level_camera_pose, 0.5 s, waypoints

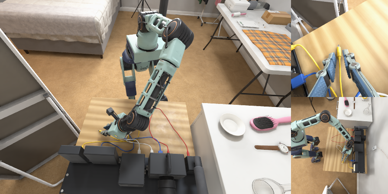R -169 685 303, -59 78 20, 32 0 95, 20. Camera 735, 4 79 61, 100 -6 0
R458671326441578520532500595020

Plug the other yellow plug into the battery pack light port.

R455669327443579523537500593020
